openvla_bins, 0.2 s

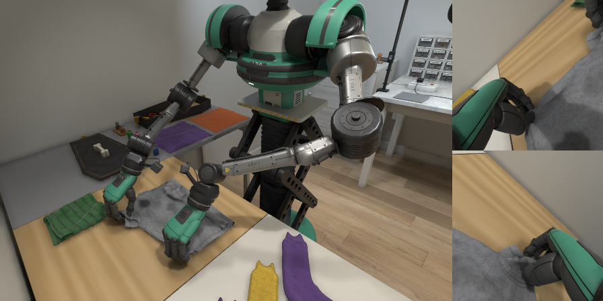R -305 199 791, 3 87 49, -67 38 -63, 2, tips 16 40 122, 22 58 125, 4 57 125, -12 53 122, -28 55 110. L -115 256 674, 3 87 48, 76 -34 56, 0, tips 16 -42 122, 21 -57 125, 4 -57 124, -12 -53 122, -27 -55 109. Base. Camera 1330, -5 -87 -50

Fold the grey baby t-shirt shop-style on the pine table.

129 120 124 121 126 132 0 128 128 128 128 128 128 128 128 128 128 128 128 128 128 128 129 124 125 121 126 133 0 128 128 128 128 128 128 128 128 128 128 128 128 128 128 128 128 128 128
